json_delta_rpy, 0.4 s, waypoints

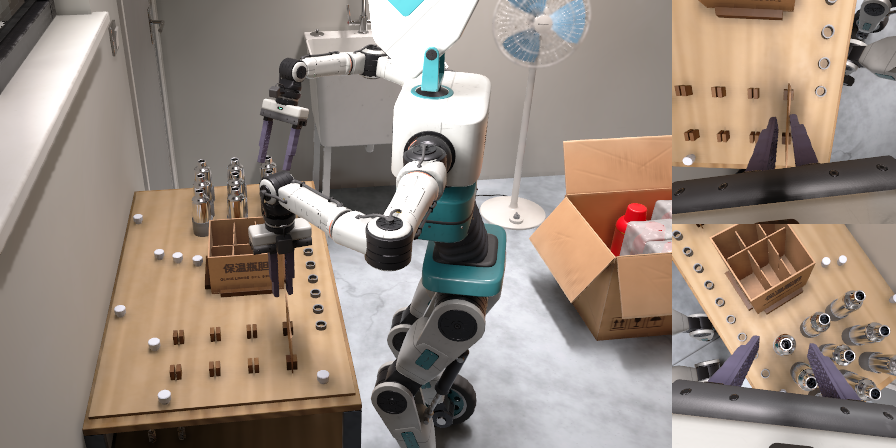R 506 -96 218, 14 36 -92, 94 -35 0, 78. L 335 395 156, 0 0 -100, -86 -52 0, 20. Base. Camera -96 1693 1145, 20 -83 -51, -97 -23 0

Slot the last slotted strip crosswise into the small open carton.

{"right": {"position": {"x": -0.1, "y": 0.4, "z": 0.1}, "rotation": {"roll": 0.0, "pitch": 0.0, "yaw": 0.1}}, "left": {"position": {"x": -20.3, "y": 27.3, "z": -24.9}, "rotation": {"roll": 0.1, "pitch": 0.4, "yaw": -10.1}}, "base": {"forward": 0.1, "left": 0.1, "turn_left": 0.0}}
